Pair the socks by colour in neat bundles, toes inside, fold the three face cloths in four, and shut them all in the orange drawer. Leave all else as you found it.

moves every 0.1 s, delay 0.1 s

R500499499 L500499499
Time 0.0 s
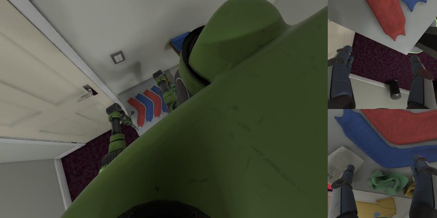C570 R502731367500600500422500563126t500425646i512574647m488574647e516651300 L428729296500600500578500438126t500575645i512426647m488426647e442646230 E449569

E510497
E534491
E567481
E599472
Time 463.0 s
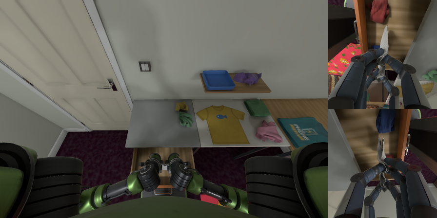C554 R509684281486599501501501400000t500498644i512511644m488507648e595644231 L491684281513599501499499600000t500507645i512495647m488497647e405646233 E500555

R500501533502500500500 L499501533
R500501533 L499501533502500500500
R500501532 L499502532
R500501533 L499502532502500500500
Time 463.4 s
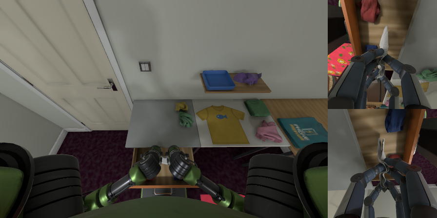C554 R509685292486599502501502400000t500498644i512511644m488507648e586647226 L491685292513599502499498600000t500507645i512495647m488497647e413648228 E500555

R500501533501500500500 L499501533
R500501532502500500500 L499501532
R500501531 L499501532502500500500
R500501529 L499501530
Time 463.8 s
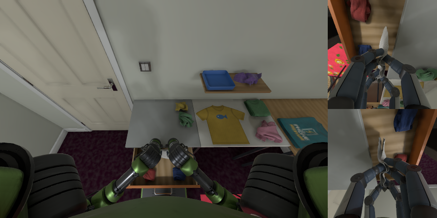C554 R509685302486599503501504400000t500498644i512511644m488507648e578649225 L491685302514599503499497600000t500507645i512495647m488497647e421650227 E500555

R500501528 L499501527
R500501523501500500500 L499500523
R500500518 L499500518501500500500
R500500511 L500500511
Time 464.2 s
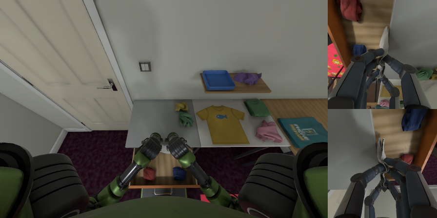C554 R508686310486599504501504400000t500498644i512511644m488507648e572651227 L491686310514599504499496600000t500507645i512495647m488497647e426652229 E500555

hold
hold
hold
hold
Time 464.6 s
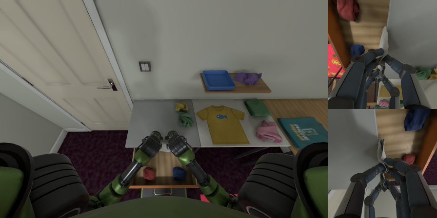C554 R508686312486599504501505400000t500498644i512511644m488507648e571652228 L491686311513599505499495600000t500507645i512495647m488497647e427652229 E500555

hold
hold
hold
hold
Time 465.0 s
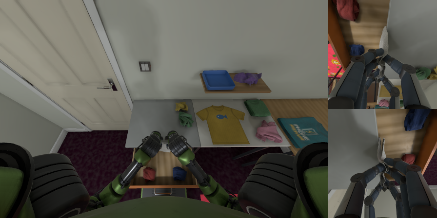C554 R508686312486599504501505400000t500498644i512511644m488507648e571652228 L491686312514599505499495600000t500507645i512495647m488497647e427652229 E500555

hold
hold
hold
hold
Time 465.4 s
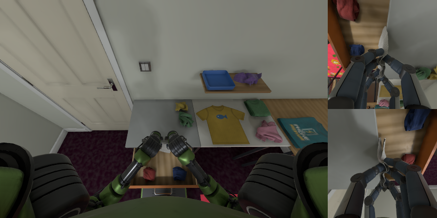C554 R508686312486599504501505400000t500498644i512511644m488507648e571652228 L491686312514599505499495600000t500507645i512495647m488497647e427652229 E500555

R500504499 L500504499
R500509498 L500509498499500499500
R501514494499500500500 L500514494
R501517489 L500516490498500499500
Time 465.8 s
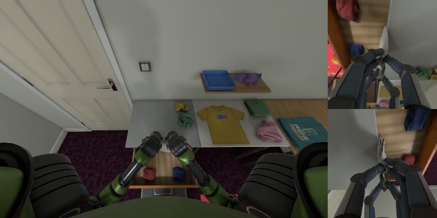C554 R508688311486599504501504400000t500498644i512511644m488507648e571652227 L491688311514599504499496600000t500507645i512495647m488497647e427652229 E500555

R501519483498500500500 L500518484
R500519479498500500500 L500519479498500500500
R501520475 L500520475
R501520473 L500520473
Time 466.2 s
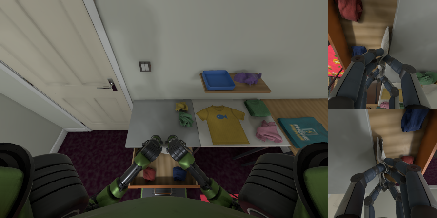C554 R509694305486599502501502400000t500498644i512511644m488507648e576650225 L491694305514599502499498600000t500507645i512495647m488497647e422650227 E500555

R501520473499500500500 L500520472499500500500
R501520473 L500520472
R501521473 L500520473499500500500
R500521473499500501500 L500521473
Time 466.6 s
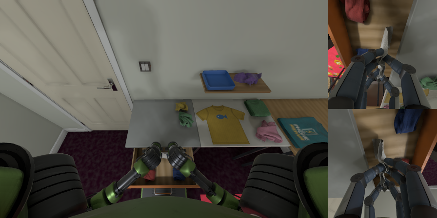C554 R509701297486599502501502400000t500498644i512511644m488507648e583647224 L491701296514599502499499600000t500507645i512495647m488497647e415648226 E500555

R500521473 L500521474
R500521474499500500500 L500521473499500500500
R501521473 L500521474
R501521474499500500500 L500521473
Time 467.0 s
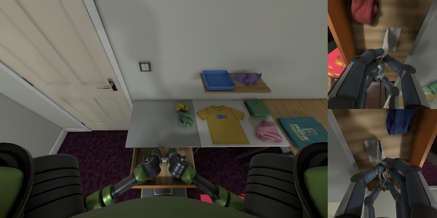C554 R509707289486599501501501400000t500498644i512511644m488507648e588646225 L491707289514599501499499600000t500507645i512495647m488497647e410647227 E500555

R501522474 L500521473
R501522474 L500521474
R501521474 L500522474
R500521474 L500522475
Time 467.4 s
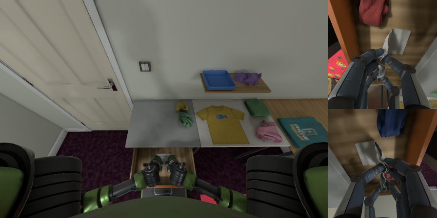C554 R509715280486599500501500400000t500498644i512511644m488507648e596644231 L492715280514599501499499600000t500507645i512495647m488497647e404645234 E500555

R501520476 L500520476
R501518478 L500518478
R501516481 L500515481
R500512485 L500512485
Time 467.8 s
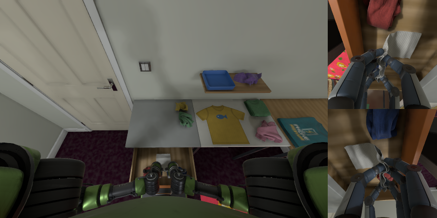C554 R509721272486599500501500400000t500498644i512511644m488507648e599644239 L492721272514599501499499600000t500507645i512495647m488497647e402645241 E500555

R500508490 L500508490
hold
hold
hold
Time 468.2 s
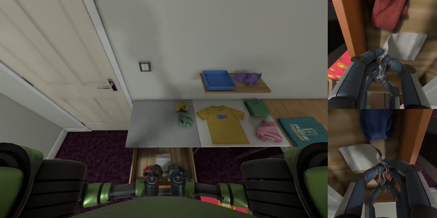C554 R509723270486599500501500400000t500498644i512511644m488507648e599644241 L492723270514599501499499600000t500507645i512495647m488497647e401645243 E500555

hold
R500501504501500500500 L500500504
R500502509 L499501509501500500500
R499503515503500500500 L498503515502500500500
R498503520504500500500 L497504519504500500500
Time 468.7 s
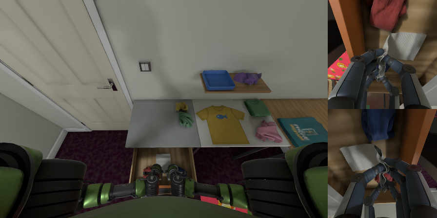C554 R509724272486599501501501400000t500498644i512511644m488507648e598644239 L491723272514599501499499600000t500507645i512495647m488497647e402645241 E500555

R498504523505500500500 L496505523505500500500
R497506526506500500500 L496506526506500500500
R497508527506500500500 L496507527506500500500
R497509528506500500500 L497509527506500500500
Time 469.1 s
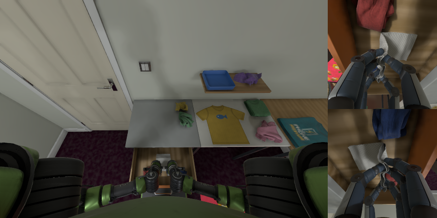C554 R508725279486599506501506400000t500498644i512511644m488507648e596645236 L491725279514599506499494600000t500507645i512495647m488497647e403645237 E500555

R498511527506500500500 L497510527506500500500
R498512527506500500500 L498512527506500500500
R499514525506500500500 L498514525506500500500
R499517524506500500500 L498517524506500500500
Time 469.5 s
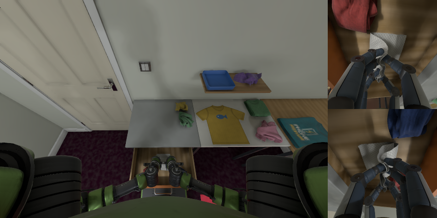C554 R507729288486598512501513401000t500498644i512511644m488507648e590647232 L490729288514598512499488599000t500506645i512495647m488497647e407646233 E500555

R499519522506500500500 L498519522506500500500
R499520521506500500500 L499520521506500500500
R500521520506500500500 L499521520506500500500
R500522519505500500500 L499522519506500500500
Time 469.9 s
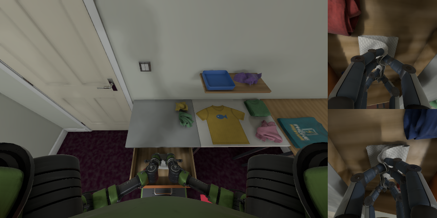C554 R507736297486597519501520402000t500498644i512511644m488507648e584649231 L489736297514597519499481598000t500506645i512495647m488497647e413649231 E500555

R500522517505500500500 L499522517505500500500
R500520515504500500500 L499521515504500500500
R500517512504500500500 L500517512503500500500
R500514509 L499514509
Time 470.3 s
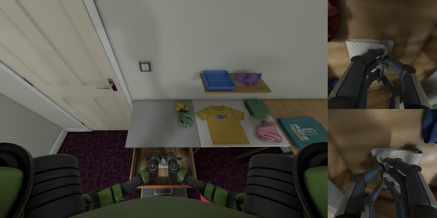C554 R507742302486596524501524403000t500498644i512511644m488507648e579651232 L489743302514596524499476597000t500506645i512495647m488497647e419650232 E500555

R500509506
L500504503501500500500
L500501501
hold
